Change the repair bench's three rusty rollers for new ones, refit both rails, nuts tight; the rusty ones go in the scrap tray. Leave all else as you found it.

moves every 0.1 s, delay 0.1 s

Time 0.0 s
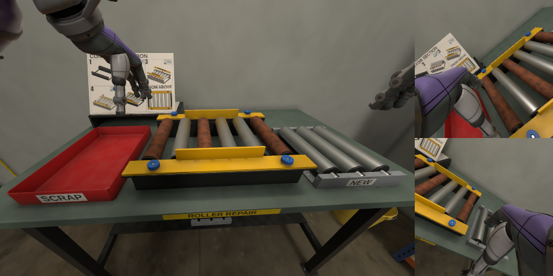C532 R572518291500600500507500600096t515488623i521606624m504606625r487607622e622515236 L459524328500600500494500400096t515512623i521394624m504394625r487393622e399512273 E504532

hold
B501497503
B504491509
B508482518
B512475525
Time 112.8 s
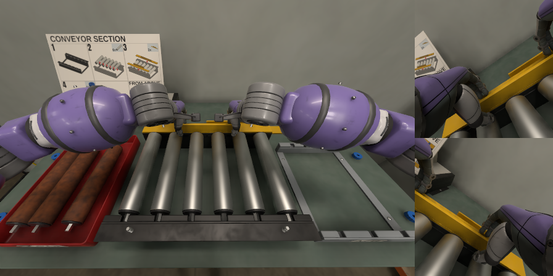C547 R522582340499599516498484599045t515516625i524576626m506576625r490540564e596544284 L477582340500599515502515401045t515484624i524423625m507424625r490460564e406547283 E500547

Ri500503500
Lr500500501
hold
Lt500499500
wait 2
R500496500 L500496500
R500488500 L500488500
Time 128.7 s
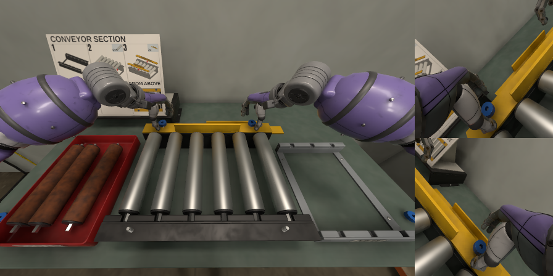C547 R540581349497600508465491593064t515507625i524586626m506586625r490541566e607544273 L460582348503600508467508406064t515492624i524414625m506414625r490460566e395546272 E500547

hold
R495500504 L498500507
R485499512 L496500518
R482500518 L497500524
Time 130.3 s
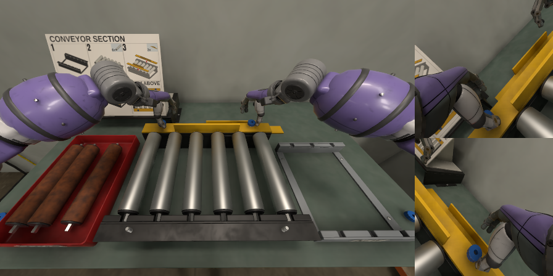C547 R539581353497600509465491593065t507506624i524586626m506586625r490541566e605544276 L462582351503600508467509406064t524492624i524414625m506414625r490460566e397547274 E500547

R485500515t510503501 L497501521t489497500
R494501520t506507500 L507500520t492492500
R504501520t501508500 L516500514t497491500
R513500513t498506500 L519500503t502491501
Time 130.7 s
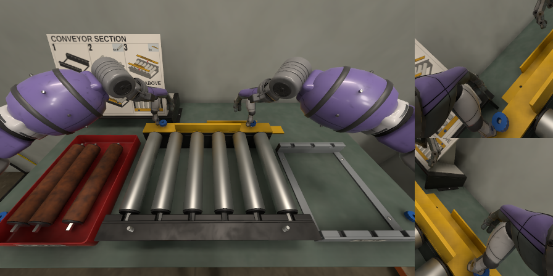C547 R534581357497600508465492593069t520502624i524586626m506586625r490541566e600544281 L460582358503600508467508406071t510500623i524414625m506414625r490460566e400547277 E500547

R518499504t494504501 L518499492t506492501
R519501493t492501501 L512500483t509496501e497498498
R515502484t492496500 L503501479t510503501
R507502479t493491500 L493502480t509510501
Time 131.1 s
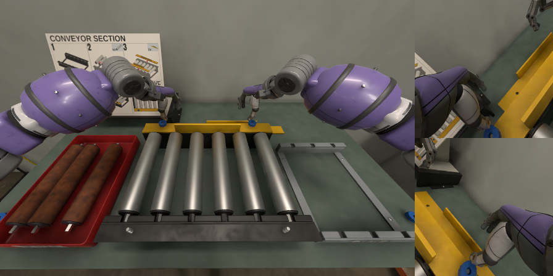C547 R539581360497600508465491593055t520517624i524586626m506586625r490541566e602544279 L466581357503600509467509406053t509481623i524414625m506414625r490460566e402547278 E500547

R496502479t497486500 L484503486t505516501
R486501485t502487500 L480503496t499518500
R480501494t505491500 L481502507t494515500
R481501505t507496500 L488501516t491508499
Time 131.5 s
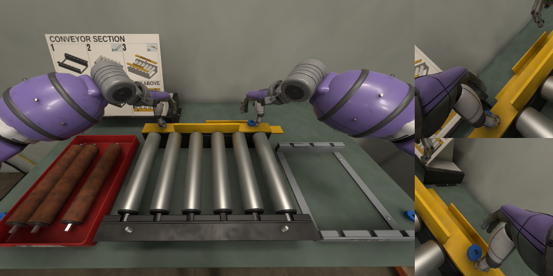C547 R539581353497600509465491593065t508506624i524586626m506586625r490541566e605544276 L462582352503600509467509406064t524492624i524414625m506414625r490460566e397546274 E500547

R485501515t508502501 L498501521t490501500
R494500520t506506501e489496511 L509500519t493496500
R505501520t501508500 L516500513t497492500
R514501514t498510500 L519500503t502490501
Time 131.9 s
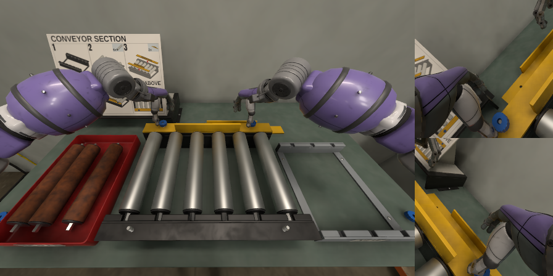C547 R534582357497600508465492593073t519498624i524586626m506586625r490541566e600545281 L460582358503600508467508406075t510503623i524414625m506414625r490460566e400546277 E500547

R520501504t493509500 L519500492t507491501
R520501494t490505500 L514501483t511495501
R516502484t489498500 L505501477t515501501
R507502479t491493500 L493502479t513509501
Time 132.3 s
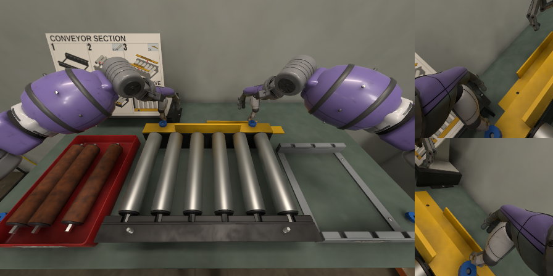C548 R539581360497600508466491593055t520516624i524586626m506586625r490541566e602544279 L466582357503600509466509406054t507483623i524414625m506414625r490460566e402547278 E500547

R496502478t496488500 L484502485t508515501
R486501485t501489500 L480502496t500517501
R481501495t505492501 L482502508t495513500
R481501506t508497501 L488501516t493508500e501495503
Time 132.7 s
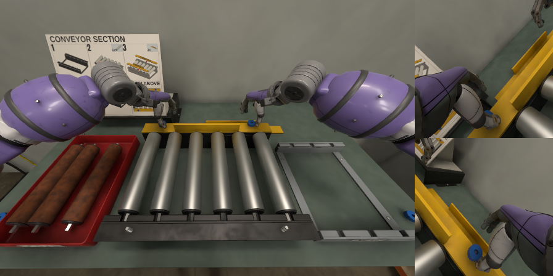C547 R539582353497600509465491593065t506507623i524586626m506586625r490541566e605544276 L462582352503600509467509406063t525492624i524414625m506414625r490460566e397547274 E500547

R485500515t510502501 L498501520t491501500
R493500520t508508501 L507501520t490495500
R504501521t502510501 L516501515t494490500
R514501515t498510501 L521500504t500489501
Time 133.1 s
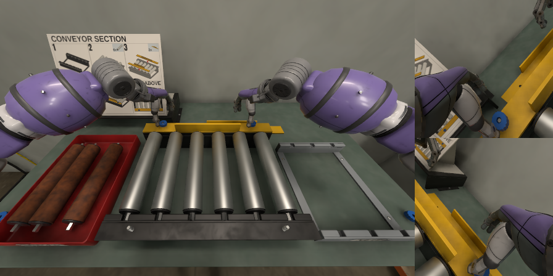C547 R534582357497600508465491593072t519499624i524586626m506586625r490541566e600545281 L460582358502600508467508406076t512504624i524414625m506414625r490460566e400546277 E500547

R520501505t494508500 L520499492t505491501
R520501493t493503500 L513500483t510494501
R515501483t494498499e516496485 L505500477t514501501
R507501479t495493500 L493501478t512508501
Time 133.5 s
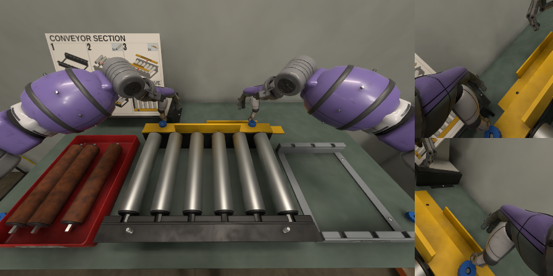C547 R539582360497600508465491593055t518516624i524586626m506586625r490541566e602545279 L466582357503600509466509406055t508483623i524414625m506414625r490460566e402547278 E500547

R495501478t499489500 L483502485t507514501
R486502485t502489500 L480502497t500515500
R480501495t506491500 L482502508t495512500
R480501506t508497500 L488502516t492507500
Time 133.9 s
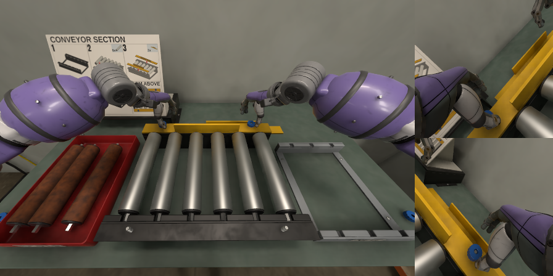C547 R540582353497600509465491593062t508509624i524586626m506586625r490541566e605545276 L462582351503600509467509406060t525489624i524414625m506414625r490460566e397547274 E500547

R484500515t509502501 L497501521t490500500
R493500521t506506501 L508501520t490494500
R505501521t501507500 L517501514t495490500
R515501513t498506500 L521500502t501490500
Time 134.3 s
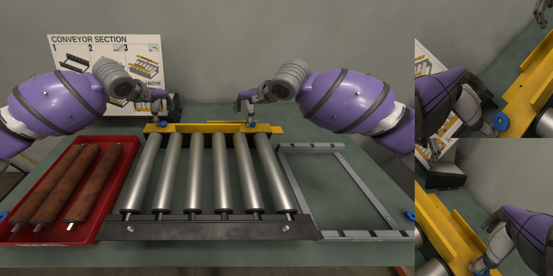C547 R534582357497600508465491593069t519502624i524586626m506586625r490541566e600545281 L460583358503600508467508406074t511502624i524414625m506414625r490460566e400547277 E500547

R522500503t495504500 L521499490t506492501
R524501493t494500500 L517500480t511495501
R522502484t493496500 L510502474t514502502
R510502476t495493500 L494502475t510509501e484498486
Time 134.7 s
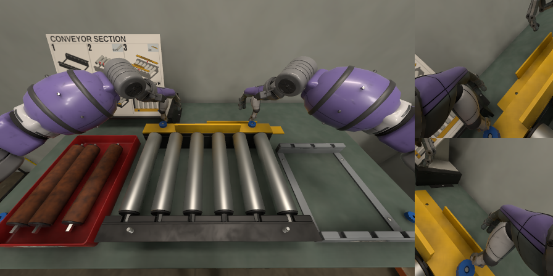C547 R541582360497600508465491593057t518514624i524586626m506586625r490541566e602545278 L467582356503600509466509406054t509483623i524414625m506414625r490460566e402548279 E500547

R493499474t498496500e511497490 L478500484t503506500e479493481
R487500478t500498500 L476500491t498504500e483494484
L487500497t497502500
R499501497t501500500 L497500499
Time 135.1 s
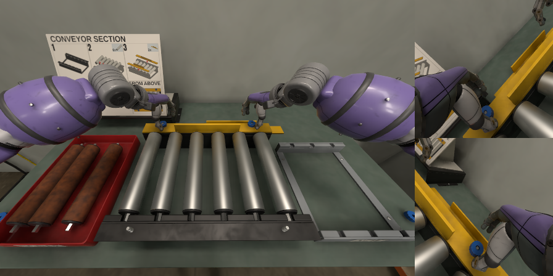C547 R541582350497600509465491593064t514507624i524586626m506586625r490541566e607544274 L461583349503600509467509406064t518492624i524414625m506414625r490460566e395546272 E500547

hold
hold
R490500507
R482500515
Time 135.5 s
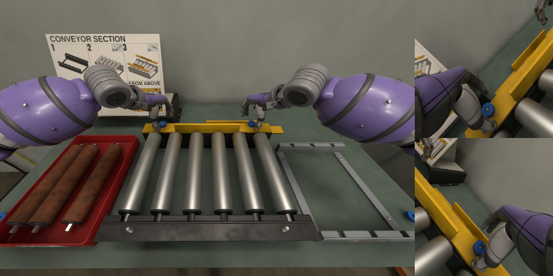C547 R540582350497600508465491593064t515507624i524586626m506586625r490541566e607544273 L460583348503600508467509406064t515493624i524414625m506414625r490460566e395546272 E500547

R482501519
R490500520
R501500520t499509501
R510500518t496510500
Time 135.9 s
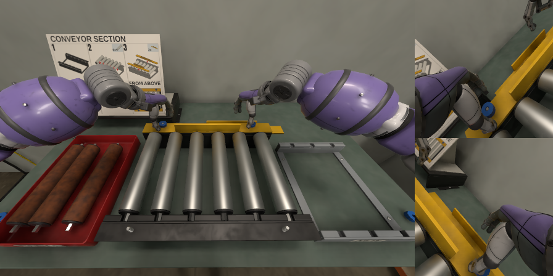C547 R534583356497600508465492593071t519500624i524586626m506586625r490541566e601545280 L460583349503600508467509406064t515493624i524414625m506414625r490460566e395546272 E500547

R518500510t493508500
R524501500t490504500
R523502489t493498500
R515501482t496495500
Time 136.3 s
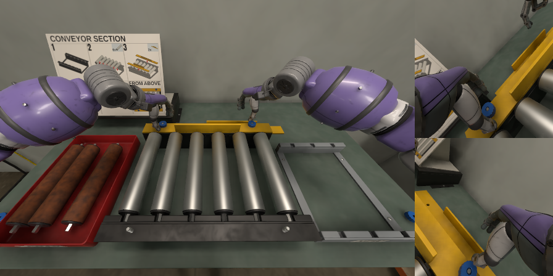C547 R538582360497600508465491593057t517514624i524586626m506586625r490541566e601545279 L460583348503600508467509406064t515493624i524414625m506414625r490460566e395546272 E500547

R501499477t500495500
R490499476t503496500e508497492
R490500484
R496500494
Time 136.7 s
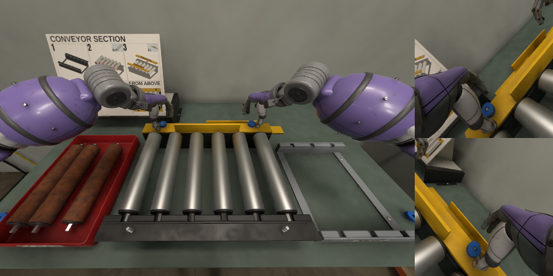C547 R541582351497600509465491593063t513508624i524586626m506586625r490541566e607545274 L460583349503600508467509406064t515493624i524414625m506414625r490460566e395546272 E500547

hold
hold
R500500500499494500500t500503500i500498500m501497500 L500500500499494500500t500497500i500504500m500503500
R500500499498487500500t500508500i500492500m501492500 L500500499499487500500t500491500i500509500m500508500
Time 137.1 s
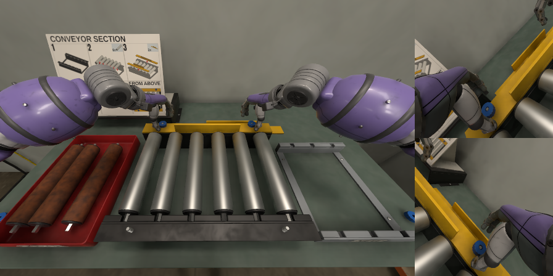C547 R540583350497600508464491593064t515507624i524586626m506586625r490541566e607544274 L460583349503600508468509406064t515493624i524414625m506414625r490460566e395546272 E500547

R502500498498483500500t500512500i500488500m500488500 L500500498499483500500t500488500i500513500m500512500
R502501498498482499500t500511500i500488500m500488500 L500501498498481501500t500488500i500512500m500512500
R501501498498481499500t500510500i500488500m500488500 L500501498498480501500t500490500i500512500m500512500
R500501498498481499500t500510500i500487500m500488500 L500501499498480500500t500491500i500511500m500512500
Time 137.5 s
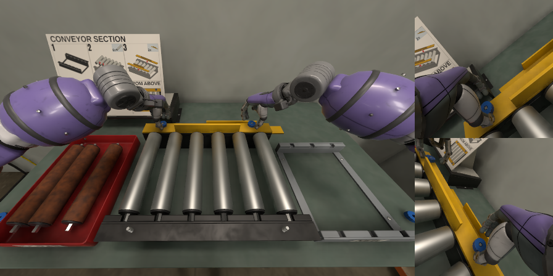C547 R541583349497600505442494582039t515519625i524573626m506573625r490541566e608544273 L460583348500600506493506400038t515481624i524428625m506427625r490460566e397547274 E500547

R500500498499481499500t500501499i500500499m500500499 L499501499498480500500t500500499i500499500m500500499
R501500498499481499500t501508497i499499498m500500498r500500498 L499501499498481500500t501492498i499500499m500500498r500500498
R501501498498481499500t501517495i499496498m499497497r500500497 L500501499498481500500t502482495i499504498m499503497r500500497
R500501498498481498500t502523493i499491498m499491497r500500497 L500501499498480500500t503476493i499509497m499509497r500500497
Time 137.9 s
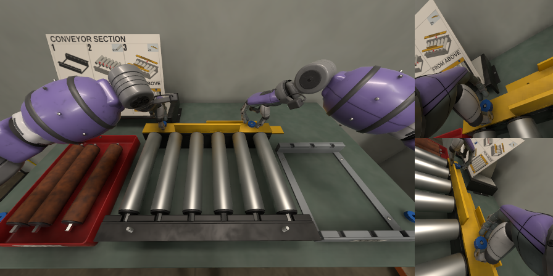C547 R541583348498600502422497562027t516525623i523567624m506568624r490541565e607544274 L459583347500600503521503402029t515476624i523433625m506432624r490460565e402549278 E500547

R499501498499482498500i499493498r500500497 L500500500499480500500r500500497e514499512
R499501499499485499500t502522493i499488497m500490498r500500497 L499500500499481500500t503477493i499510498m500510498r500500497
R499500499499491499500t501521493i499487496m500490497r500500497 L498500500498482500500m500511497r500500497
Rt501522493i499487497m500490497r500501497 L498500500498484500500t504477492i498511497m500512496r500500497
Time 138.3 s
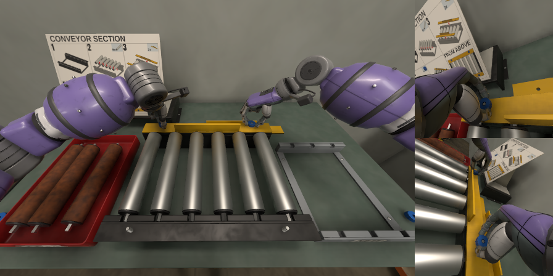C547 R541583347499600500409499542020t517529623i523564624m505564623r490541561e604544277 L459583346500600501548501412020t514471623i524437624m506435624r490459561e408549283 E500547

Rt501523492i498487496m500489496r500501497 L499501499499491500500t504475491i498512496m500514495r500499497
R499501499500500500500t501524492r500501497 L499501499500497500500
Lr500499498
R500501499500501500500 L499501499499501500500
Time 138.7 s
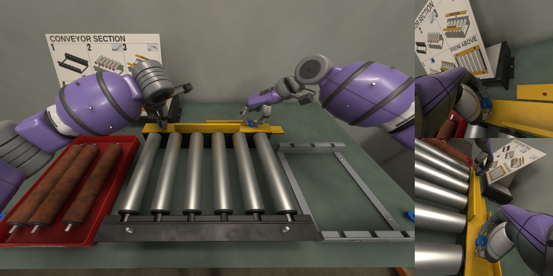C547 R541583347499600500409499541019t516529623i523563624m505563624r490542557e603544277 L459583346500600501558501419020t515472623i524437624m507436624r490459558e411550285 E500547

R500501499500507500500r500501499e504496497 L499501499499507500500
R500501499500514499500 L499501499500514500500r499499499
R500501499500520499500 L499501499500520500500
R500501499500524500500 L499501499499523500500
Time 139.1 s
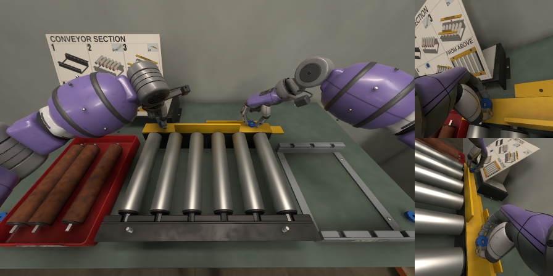C547 R541583347500600500413500550019t515529623i523563624m505563624r490543556e605543276 L459583346500600500550501413020t516472623i524437624m507437624r490458557e409549284 E500547

R500501499500526500500 L500501499500525500500
R500501499500526500500 L500501499500525499500
R500501499500526500500 L500501499500525499500e483494487
R500501500500527500500 L500501499500525500500t498474491m499511496
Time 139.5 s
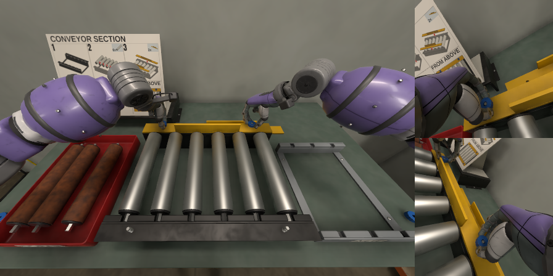C547 R541583347500600500440500580019t515529623i524563624m505564624r490543556e607542274 L459583346500600500514500401020t518472624i523437624m507438624r489457556e402549279 E500547

R500501500500526500500e498498503 L500501499500525500500
R500501499500526500500 L500501499499525499500
R500501499500526500500 L500501500499525500500
R500501500500526500500t504523492i498487496 L500501500500525500500t496476491i498514496m500511495
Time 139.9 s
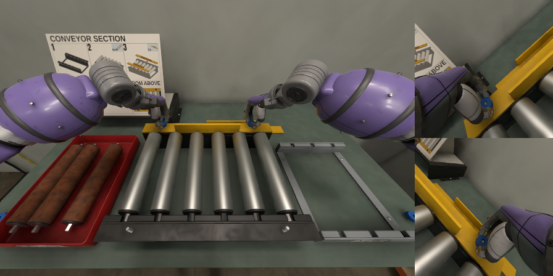C547 R541583347499600500474500597019t515529623i524564625m505564624r490543556e607542275 L459583346500600500478500402019t519471624i523436625m505438624r489457556e397546274 E500547

R500501500500526499500 L500501499500525500500
R500501499500526499500 L500501499500525499500
R500501499500526500500 L501501499499525499500t494477491
R500500500500526500500e484501514 L501501499499525500500
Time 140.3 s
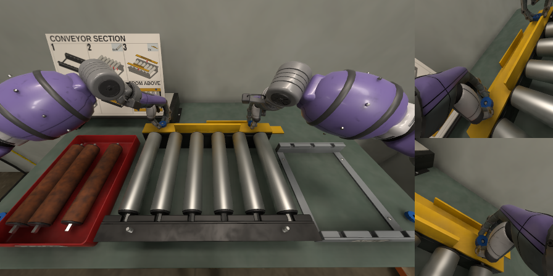C547 R541583347500600500512500599019t517529623i524564625m505563624r490543556e602543279 L459583346500600500445500417019t519470623i523435625m505438624r489457556e395546272 E500547

R500500500500526500500 L502501499500525500500
R500500499500526500500 L502501499500524500500
R500500500500526499500 L502501498500522500500t492477491i499516495
R499500500500526499500 L502501498499519500500
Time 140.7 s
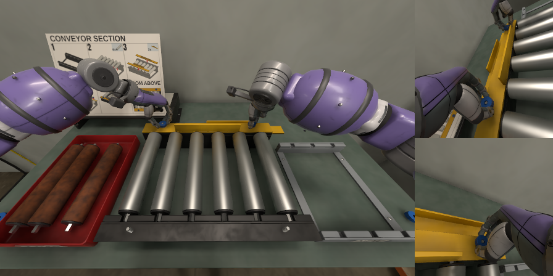C547 R541583346499600500548500588019t517529623i524564625m506563624r490543556e595544284 L459583346500600501420500440019t519471623i523435625m505439624r489457556e396546273 E500547

R499500499500526500500e479496514 L502501497499512500500
R500500499500526500500e481490513
R500500499500525500500e482486513 Lt506482494i497517494m500506497
R500500500500526500500e481485513
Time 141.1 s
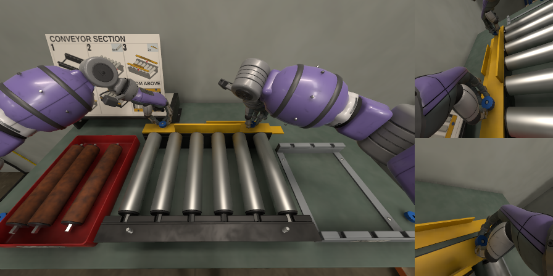C547 R541584346500600500577500564019t517529623i524564625m506563624r490543556e587544290 L458584347501600501413501451014t508467622i524435625m505442623r489457556e398547275 E500547

R500500500500526500500e481482512
R500500500500526500500e481478511 Lt507481494
R500500500500525500500t501523492e481477510
R500499500500525500500 Lt508481494i498518493
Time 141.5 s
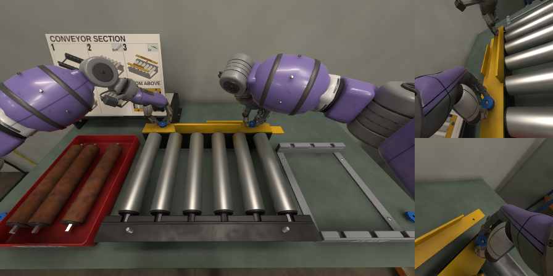C547 R541584347500600500595500531019t517529623i524564625m506563624r490543556e579536295 L459584347501600501413501451014t508467622i523435625m505442623r489457556e398547275 E500547

R500499499500522500500
R500499499500518500500 Lt509481493
R500499499500510500500
hold
